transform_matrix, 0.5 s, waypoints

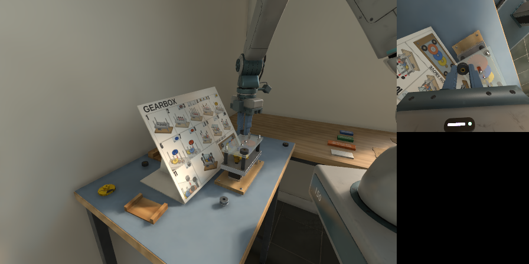R 345 -328 986, 1 2 -100, -70 72 1, 23. Base. Camera 346 320 1231, 23 -90 -37, -97 -25 -1
matrix: -0.719 -0.695 0.008 0.345 -0.695 0.719 0.017 -0.328 -0.017 0.007 -1.000 0.986; gripper: 0.023
base: 0.000 0.000 0.000

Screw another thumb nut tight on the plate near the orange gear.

matrix: -0.950 0.311 0.008 0.344 0.311 0.951 0.002 -0.331 -0.007 0.004 -1.000 0.987; gripper: 0.000
